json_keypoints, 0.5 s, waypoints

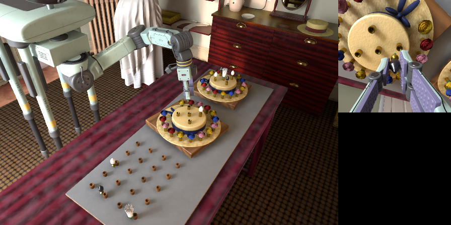R 699 215 993, 15 6 -99, -39 92 0, 16. Base. Camera 1152 -604 1639, -44 64 -63, 82 57 1
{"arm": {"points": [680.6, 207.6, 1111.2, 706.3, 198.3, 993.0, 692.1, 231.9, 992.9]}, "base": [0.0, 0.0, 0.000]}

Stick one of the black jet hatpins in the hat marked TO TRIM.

{"arm": {"points": [679.8, 218.9, 1105.3, 704.8, 211.8, 987.0, 692.0, 241.9, 987.0]}, "base": [-0.1, -0.1, 0.000]}
